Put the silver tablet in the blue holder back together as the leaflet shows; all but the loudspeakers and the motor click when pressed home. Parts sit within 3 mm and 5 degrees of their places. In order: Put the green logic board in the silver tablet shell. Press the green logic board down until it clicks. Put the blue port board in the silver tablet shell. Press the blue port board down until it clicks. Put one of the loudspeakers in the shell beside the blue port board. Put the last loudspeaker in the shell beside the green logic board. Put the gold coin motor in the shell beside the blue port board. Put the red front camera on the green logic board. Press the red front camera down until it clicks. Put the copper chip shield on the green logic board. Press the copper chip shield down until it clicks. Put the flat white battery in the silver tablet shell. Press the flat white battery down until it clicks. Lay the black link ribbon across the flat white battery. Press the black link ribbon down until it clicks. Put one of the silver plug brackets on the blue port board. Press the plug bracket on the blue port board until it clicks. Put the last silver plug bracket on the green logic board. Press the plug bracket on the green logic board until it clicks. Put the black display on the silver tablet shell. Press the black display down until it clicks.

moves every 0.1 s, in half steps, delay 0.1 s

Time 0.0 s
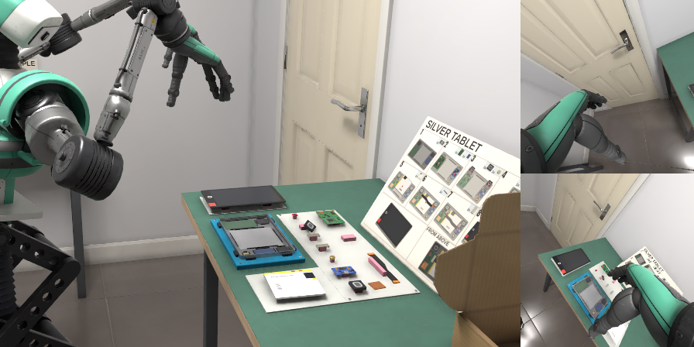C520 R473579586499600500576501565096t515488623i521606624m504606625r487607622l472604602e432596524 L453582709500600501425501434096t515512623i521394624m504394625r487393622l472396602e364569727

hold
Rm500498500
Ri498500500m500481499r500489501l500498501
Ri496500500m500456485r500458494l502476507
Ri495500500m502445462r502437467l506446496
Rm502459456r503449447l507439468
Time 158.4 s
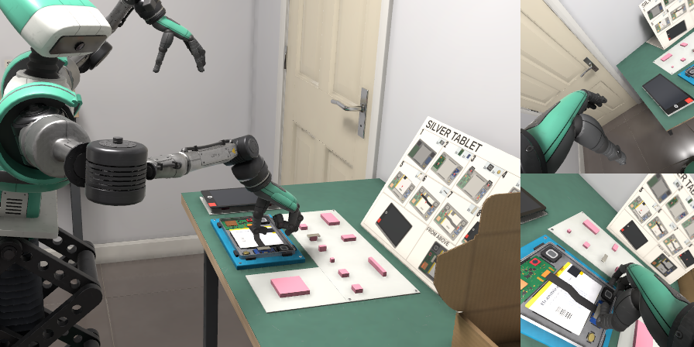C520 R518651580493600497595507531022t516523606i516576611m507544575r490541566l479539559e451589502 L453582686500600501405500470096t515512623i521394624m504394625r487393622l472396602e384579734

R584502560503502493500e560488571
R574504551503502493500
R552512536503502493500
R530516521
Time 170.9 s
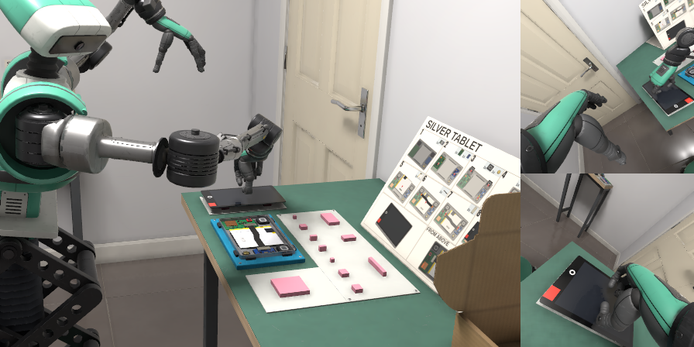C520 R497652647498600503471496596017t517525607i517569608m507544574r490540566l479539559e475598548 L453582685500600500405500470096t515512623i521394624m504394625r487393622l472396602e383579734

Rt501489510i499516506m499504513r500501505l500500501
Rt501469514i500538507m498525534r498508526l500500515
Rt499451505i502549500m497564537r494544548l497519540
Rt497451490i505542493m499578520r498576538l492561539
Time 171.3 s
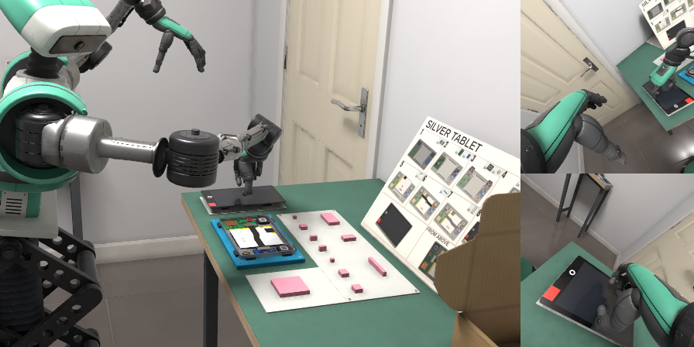C520 R497652647498600503472496596029t518519613i516579613m506545582r490540569l479539560e475598548 L453582686500600500405500470096t515512623i521394624m504394625r487393622l472396602e383579734

Rt496469486i505524491m500557501r499575513l490581511
Rt499487490r500545493l491562488
Ri501503498m500510495r501518493l499527483
Rt501498498r500511494l501508492
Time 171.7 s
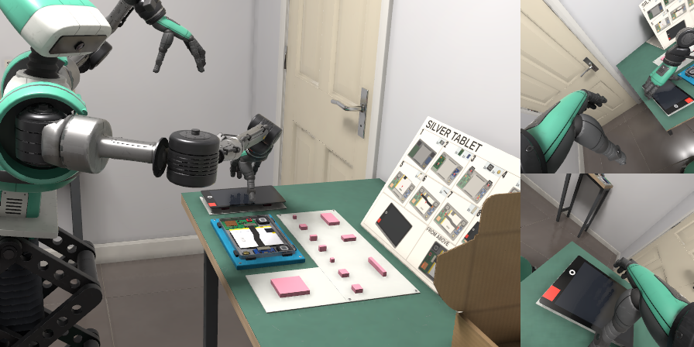C520 R497652647498600503472496596096t514465608i521629607m504624611r488620610l469615594e475598548 L453582686500600500405500470096t515512623i521394624m504394625r487393622l472396602e383579734

R500502500t500504504i500495505m500498503r500499503l504497502
R500508500t500510508i500489509m500492508
R500516500t500505505i500499501m500501500r500496503l501500500e500500500
R498524499t500505503i500498501m500499500r500496503l500501499
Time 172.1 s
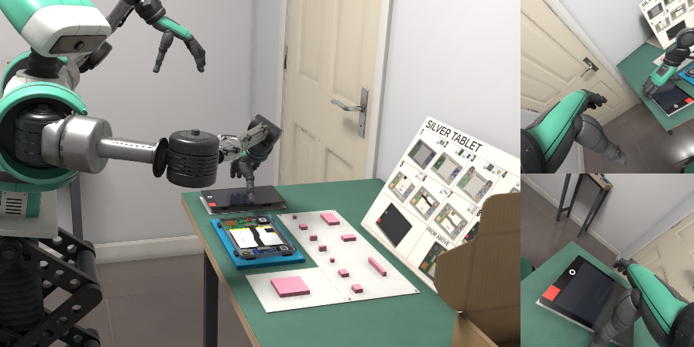C520 R497653647498600503472496596096t515468611i521625611m504625612r488625610l472616593e475599548 L453582686500600500405500470096t515512623i521394624m504394625r487393622l472396602e383579734

R498524499t500501500i500497502m500496503
R499520502t500501501i500495504m500495504l500499501
R500510500t500501501m500496504
R500504500i500498502
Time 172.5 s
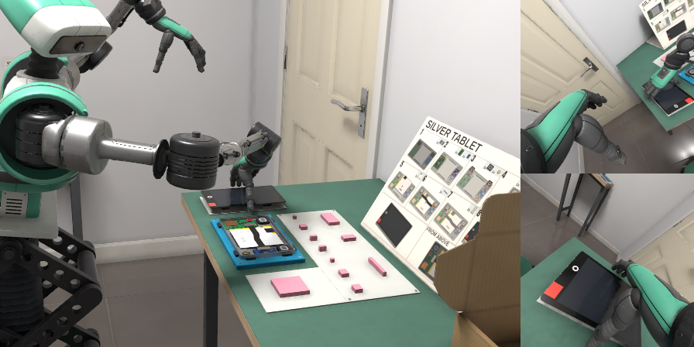C520 R497657647497600503472496596096t515472613i521622613m504623614r488621613l472617592e475600548 L453582686500600500405500470096t515512623i521394624m504394625r487393622l472396602e384579734

Ri500499500m500499500
Rt500502501i500497502m500498501
Rt500501500i499500500m500499500
Rt500504503i500497503m500496504r500494504l500495504
Rt500504502i500496503m500496503
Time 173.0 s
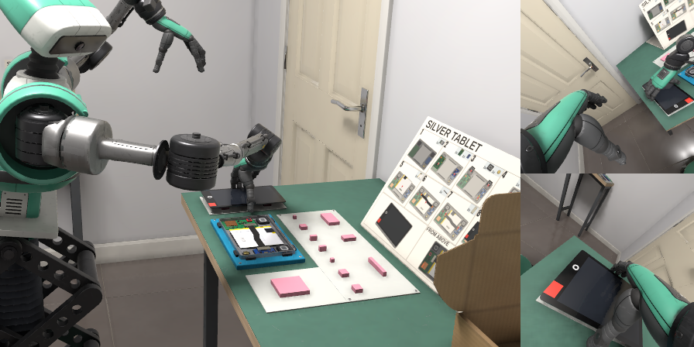C520 R497658648498600503472496596096t515475615i521618616m504619617r488621613l472617593e475600548 L453582686500600500405500470096t515512623i521394624m504394625r487393622l472396602e384579734

Rt500504503i500494504m500495504r499494504l500495504
Ri500497501m500494503r499495503l500495504
Rt500502501i500499500m500495503r500495503l500494504
Rt500499500i500501499m500495503r500495503l500495504
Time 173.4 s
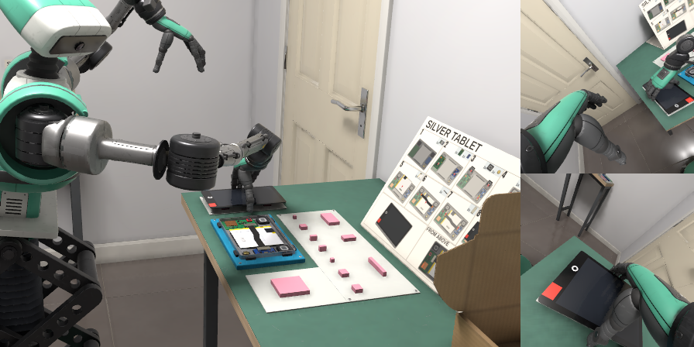C520 R497658648498600503472496596096t515479618i521614619m504613622r487613618l472610598e475600548 L453582686500600500405500470096t515512623i521394624m504394625r487393622l472396602e384579734

Rt500497498m500495503r500499500l500495503
Rm500495502r500501499
Rm500494501l500497502
Rt500503501m500499500r500501500l500501500
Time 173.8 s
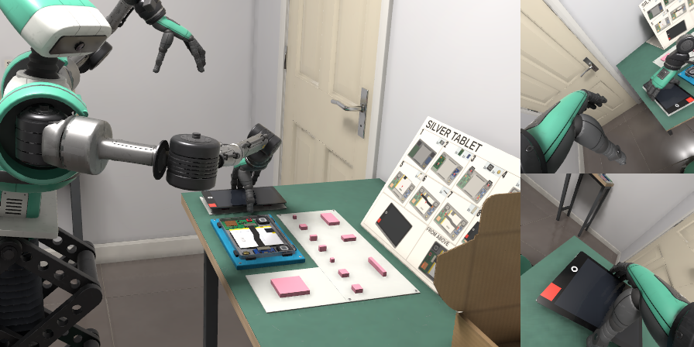C520 R497658648498600503472496596096t515476617i521615619m504608625r487611619l472604602e475600548 L453582686500600500405500470096t515512623i521394624m504394625r487393622l472396602e384579734

Rt500508504i500497501m500499500
Rt500511505i500496502r500499500
Rt499508503m500496501r500498501
Ri500495503m500491502l500499501
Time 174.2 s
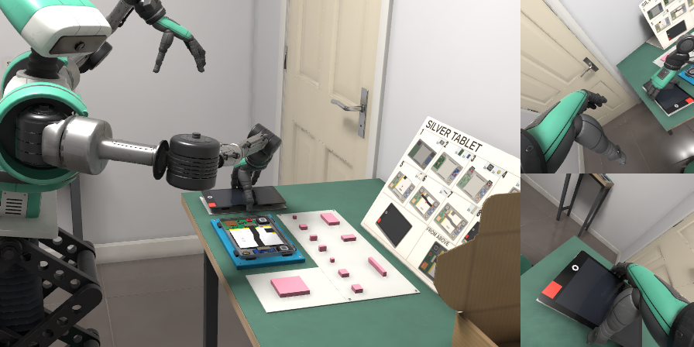C520 R497658648498600503472496596096t516481619i521613619m504609624r487612619l472605602e475600548 L453582686500600500405500470096t515512623i521394624m504394625r487393622l472396602e384579734

Rt499506501
Rr500497501
Rt498505501m500492502
R498490499
R498472499
R500450496501504498500
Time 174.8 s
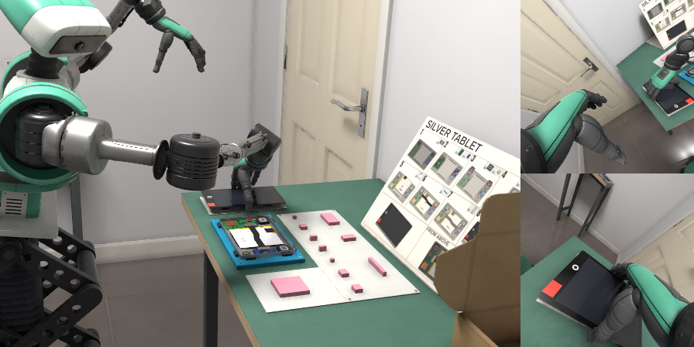C520 R497658647497600503472496596096t516482619i521613620m504609625r487611619l472603603e475600548 L453582686500600500405500470096t515512623i521394624m504394625r487393622l472396602e384579734

R503436486501512498500
R504442474500522500500t497504501m501491501r501498501e493462458
R506462459500530500500e489464446
R507482451500536500500
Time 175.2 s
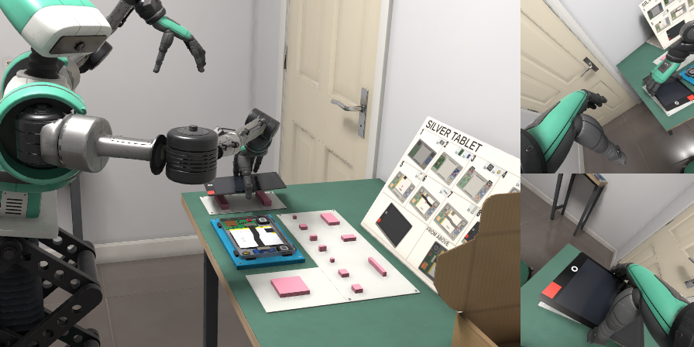C520 R497648646499600503477496597096t516482619i521613620m504609625r487611619l472603603e475595543 L453582686500600500405500470096t515512623i521394624m504394625r487393622l472396602e383579734

R507494451500538500500m500493501r500497501
R506496453500538500500
R506500453500536500500
R506498453500536500500t497504501i500496501m501491501
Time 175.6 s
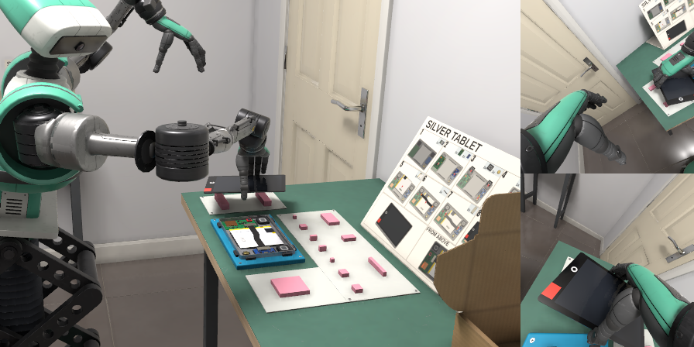C520 R499645635500600504505496600096t516482619i521613620m504609625r488611620l472603603e471590531 L453582685500600500405500470096t515512623i521394624m504394625r487393622l472396602e384580734

R506498453500538500500
R506498453500538500500
R506500453500538500500e475484460
R506500453501538498500
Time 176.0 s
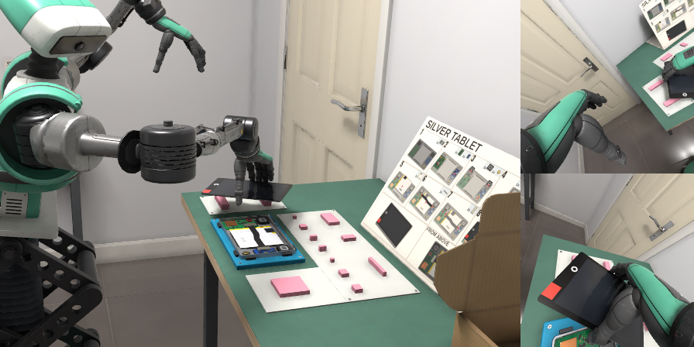C520 R500645626501600504531496595096t515481619i521612620m504608625r488611620l472603603e467588521 L453582686500600500405500470096t515512623i521394624m504394625r487393622l472396602e384580734

R506498453501538498500
R506500453500538500500
R508498454500538500500t499505501m500492501
R508498454500538500500
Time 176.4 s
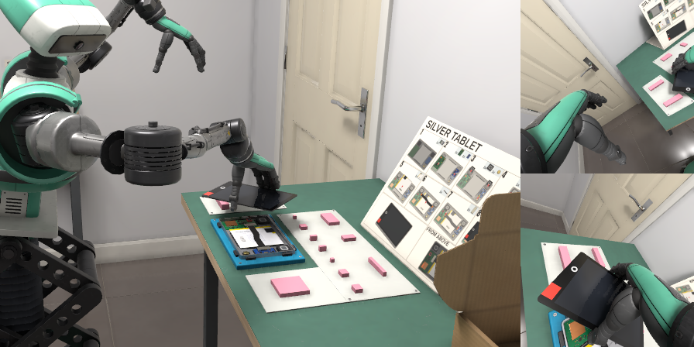C520 R502645616503600504555495583096t515481619i521612620m504608625r488611620l472603603e461587514 L453582686500600500405500470096t515512623i521394624m504394625r487393622l472396602e383579734

R505498455500536500500
R505498455500536500500
R505500455500538500500
R507500451500538500500
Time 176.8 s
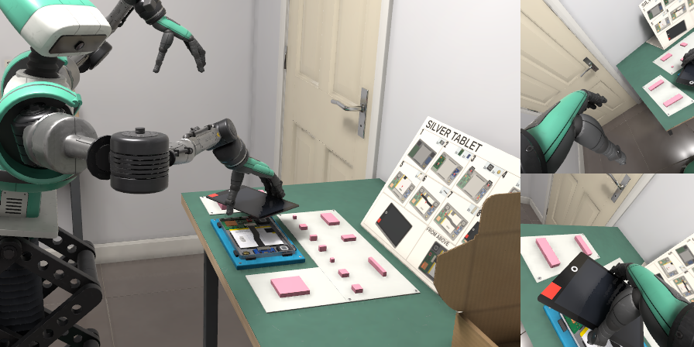C520 R503645608504600504573494568096t515481619i521612620m504608625r488611620l472603603e457588508 L453582686500600500405500470096t515512623i521394624m504394625r487393622l472396602e383579734

R508500447500538500500
R508504449500536500500
R505512455500536500500
R503520467500530500500e496500499
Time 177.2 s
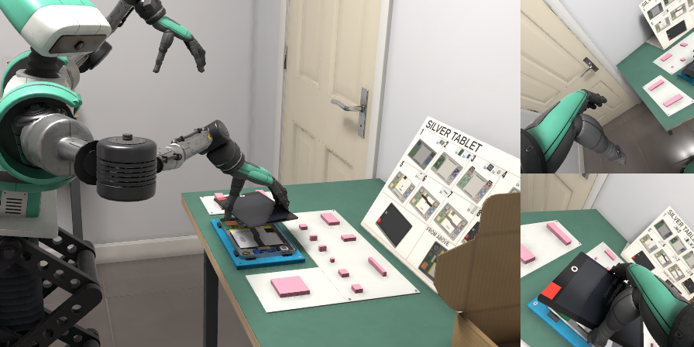C520 R505645596506600503590493543096t515481619i521612620m504608625r488611620l472603603e453589503 L453582686500600500405500470096t515512623i521394624m504394625r487393622l472396602e383579734

R503528482498520499500
R503524493
R501512498499502502500
hold
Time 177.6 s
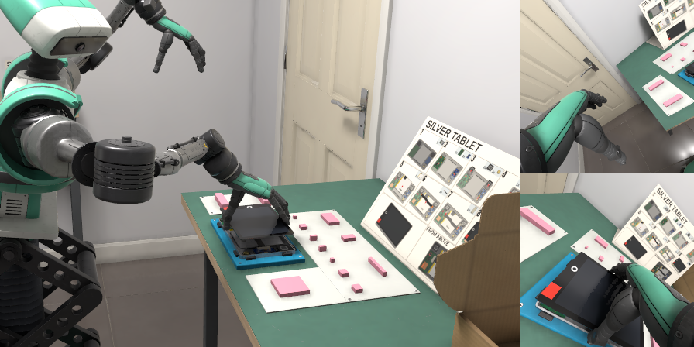C520 R506650592507600502595493529096t515481619i521612620m504608625r488611620l472603603e452590503 L453582686500600500405500470096t515512623i521394624m504394625r487393622l472396602e384580734

R497498501500500500500
hold
hold
R501502498504498501500
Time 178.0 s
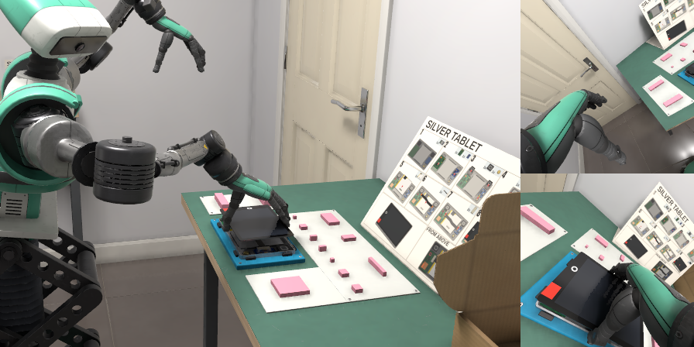C520 R505651592506600502596494529096t515481619i521612620m504608625r488611620l472603603e452590503 L453582685500600500405500470096t515512623i521394624m504394625r487393622l472396602e384580734

R501506498505498504500
R501510496507498505500
R501510498
R501510498504500501500
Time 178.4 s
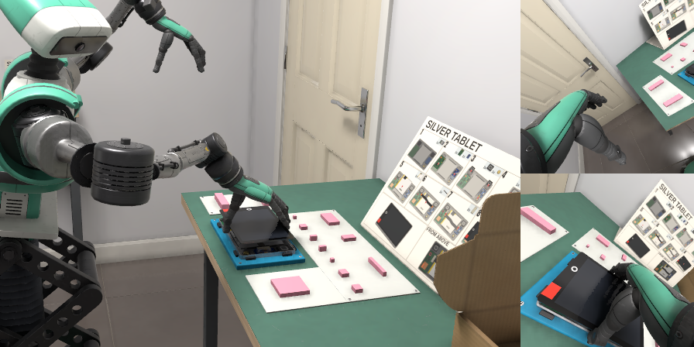C520 R505652592504600504595495529096t515481619i521612620m504608625r488611620l472603603e451591502 L453582685500600500405500470096t515512623i521394624m504394625r487393622l472396602e384580734

R500508500
R500504500500500500500
hold
hold
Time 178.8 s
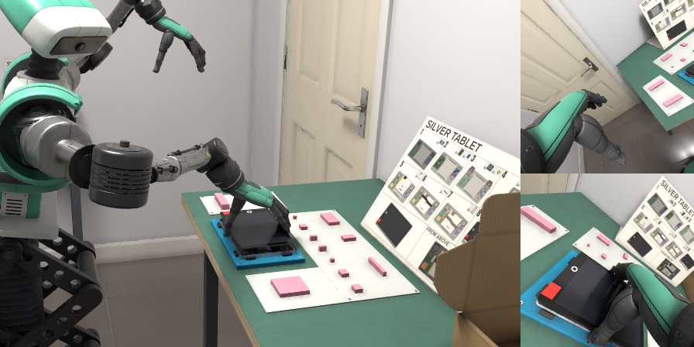C520 R506654591503600506595495530096t515481619i521612620m504608625r488611620l472603603e451591502 L453582686500600500405500470096t515512623i521394624m504394625r487393622l472396602e384580734

R498500499t500502501i500499501m500496501r500498501
Rt499500500i500500501m500500501r500500501
Rt500499499i500501499m500501499r500501499l500501499
Rt499499499i500501498m500501498r500502498l500502499
Rt503498499i500502498m500502498r500503498l500503498
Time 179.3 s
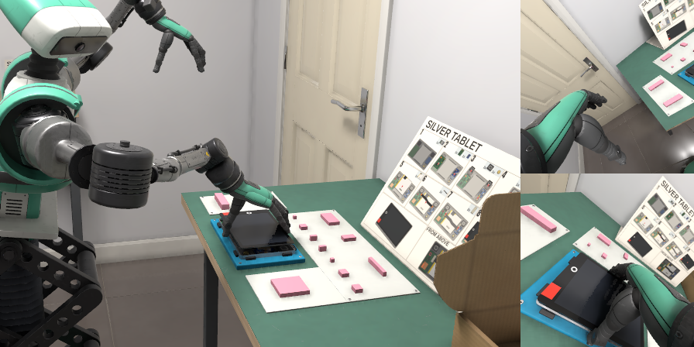C520 R506654591503600506595495530096t516480618i521613620m504609625r487611620l472603603e451591502 L453582686500600500405500470096t515512623i521394624m504394625r487393622l472396602e384580734

Rt501497499i500503498m500503499r500503498l500503498
Rt498496498i500503498m500503498r500503498l500503498
Rt496499499i500502499m500505496r500505496l501504497
Rt499500499m500506495l500508494
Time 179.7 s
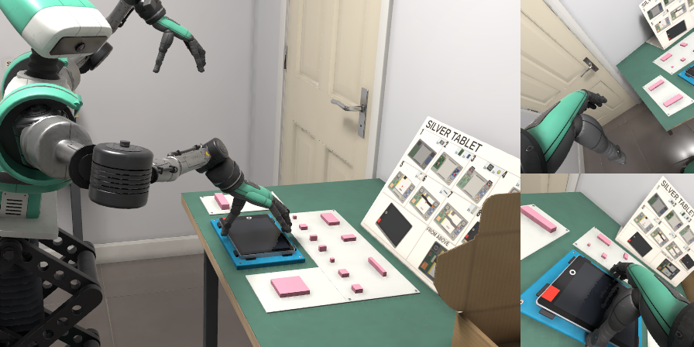C520 R506654591503600506595495530096t517477617i521615618m504612623r487614618l472605602e451591502 L453582686500600500405500470096t515512623i521394624m504394625r487393622l472396602e384580734

Ri500501500m500505497r500503498l500507494
R500496500
R500490500t500499500
R500486500
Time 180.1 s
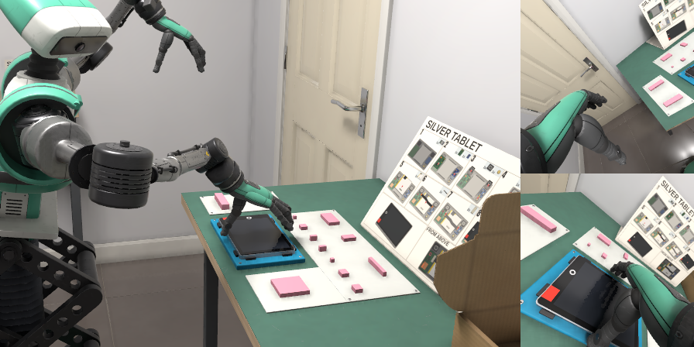C520 R506654591503600506595495530096t515476616i521617617m504618618r487619614l473611598e451591502 L453582686500600500405500470096t515512623i521394624m504394625r487393622l472396602e384580734

R500484500l499504497
R500488500
Rl499504497
R500498500
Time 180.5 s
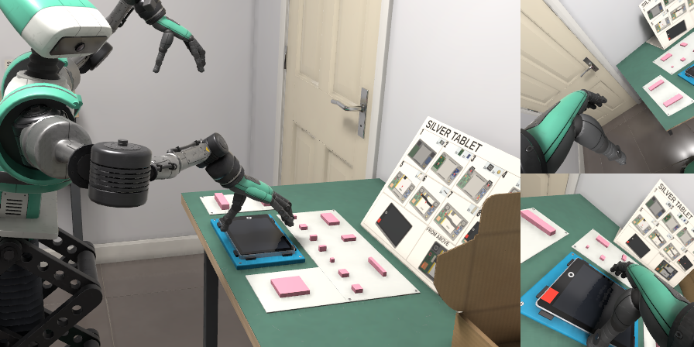C520 R506651591503600506595495530096t515476616i521618617m504618618r487619614l472614595e451591502 L453582686500600500405500470096t515512623i521394624m504394625r487393622l472396602e384580734

hold
hold
Rt500506504i500494504m500494504r500495504l500495504
R500500500497500501500t500511507i500488507m500489507r500489507l500489508
R499500502497500503500t500511506i500487507m500487506r500488507l500489508
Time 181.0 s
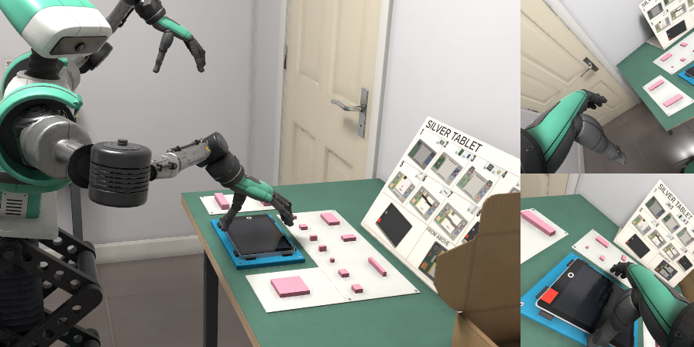C520 R506651591503600506595495530096t515478618i521615619m504615620r487617616l472613596e451591502 L453582686500600500405500470096t515512623i521394624m504394625r487393622l472396602e384580734

R499500502494500504500t500508504i500486505m500487504r500487504l501490506
R499500502494500504500t500510503i500489502m500488501r500488501l501492505
R497500501494500504500t500505501i500499500m500498500r500493500l500496503
Rt500509503i500500501m500498500r500496500l500497502
